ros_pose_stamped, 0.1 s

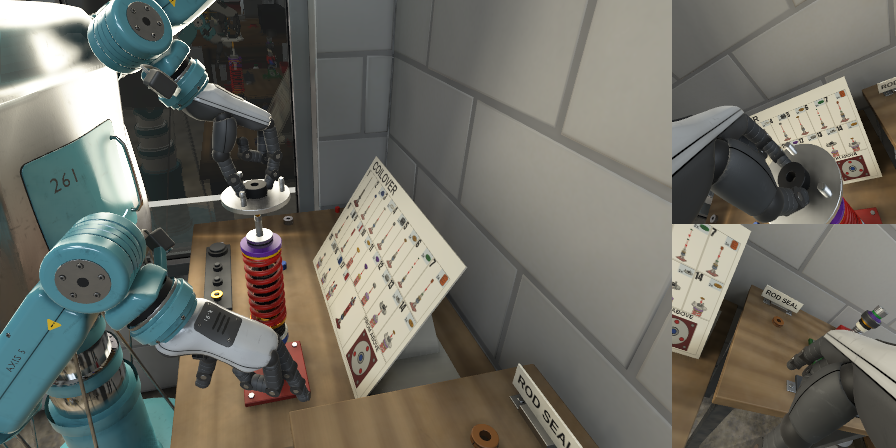R 439 -220 920, 0 14 -99, 100 -4 0, 72, tips 15 -12 123, 16 105 124, 6 44 74. L 400 -18 1075, 12 -13 -98, -75 -66 0, 14, tips 15 -26 124, 15 -66 125, 7 -44 63. Base. Camera 573 -535 1329, -10 85 -51, 99 12 0
right_pose: {position: {x: 0.4392, y: -0.2202, z: 0.9201}, orientation: {x: -0.721, y: -0.690, z: -0.049, w: 0.048}}
right_gripper: {position: 0.0720}
right_thumb: {thumb_x: 0.0151, thumb_y: -0.0123, thumb_z: 0.1230}
right_index: {index_x: 0.0156, index_y: 0.1055, index_z: 0.1238}
right_middle: {middle_x: 0.0061, middle_y: 0.0440, middle_z: 0.0740}
left_pose: {position: {x: 0.3997, y: -0.0175, z: 1.0745}, orientation: {x: 0.908, y: -0.411, z: 0.080, w: 0.035}}
left_gripper: {position: 0.0140}
left_thumb: {thumb_x: 0.0154, thumb_y: -0.0261, thumb_z: 0.1241}
left_index: {index_x: 0.0148, index_y: -0.0658, index_z: 0.1251}
left_middle: {middle_x: 0.0069, middle_y: -0.0445, middle_z: 0.0628}
base: {forward: 0.0000, left: 0.0000, turn_left: 0.000}

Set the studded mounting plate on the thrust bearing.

right_pose: {position: {x: 0.4391, y: -0.2203, z: 0.9201}, orientation: {x: -0.721, y: -0.689, z: -0.049, w: 0.048}}
right_gripper: {position: 0.0716}
right_thumb: {thumb_x: 0.0150, thumb_y: -0.0120, thumb_z: 0.1231}
right_index: {index_x: 0.0158, index_y: 0.1056, index_z: 0.1242}
right_middle: {middle_x: 0.0061, middle_y: 0.0440, middle_z: 0.0738}
left_pose: {position: {x: 0.3998, y: -0.0176, z: 1.0642}, orientation: {x: 0.905, y: -0.417, z: 0.080, w: 0.036}}
left_gripper: {position: 0.0001}
left_thumb: {thumb_x: 0.0172, thumb_y: -0.0508, thumb_z: 0.1154}
left_index: {index_x: 0.0189, index_y: -0.0405, index_z: 0.1153}
left_middle: {middle_x: 0.0069, middle_y: -0.0446, middle_z: 0.0628}
base: {forward: -0.0001, left: 0.0000, turn_left: 0.000}
